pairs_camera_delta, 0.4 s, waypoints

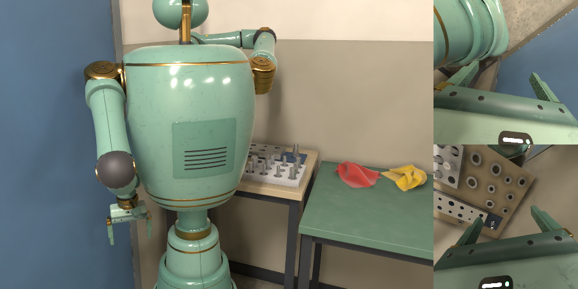R -97 -211 1534, 0 95 31, -95 10 -29, 103. L -286 309 1208, 0 95 31, -95 10 -29, 110. Base. Camera 1448, 0 -95 -31

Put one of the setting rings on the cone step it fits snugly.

R: position x=+27 y=+145 z=+1 rotation rx=+2.5 ry=-0.3 rz=+0.6 grip=-33 | L: position x=+0 y=+0 z=+0
